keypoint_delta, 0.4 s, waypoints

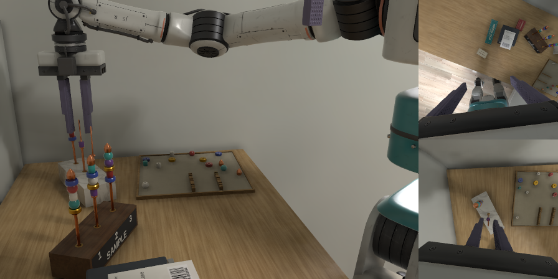R -288 264 865, 0 100 0, 100 0 1, 28. L 162 13 422, 0 100 0, -66 0 75, 128. Base. Camera 416, 0 32 95, 100 0 0

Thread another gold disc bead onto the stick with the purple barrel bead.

R535441533 L500500500 B500500500
